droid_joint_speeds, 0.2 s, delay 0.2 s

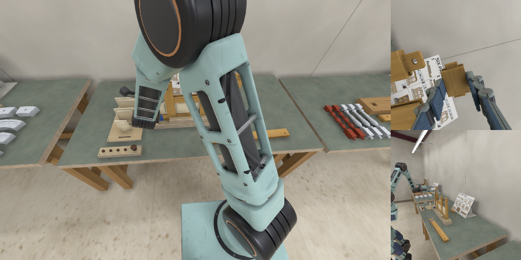R joints -34 29 9 125 45 -72 68, 600 266 370, 100 1 -3, 3 0 100, 39. Torso joints 359. Base. Camera -5 130 727, 61 -5 -79, -8 -100 0

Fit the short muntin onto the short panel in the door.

[-0.01, 0.08, -0.01, 0.00, -0.04, -0.08, 0.04, 0.80, 0.000, 0.000, 0.000, 0.00]
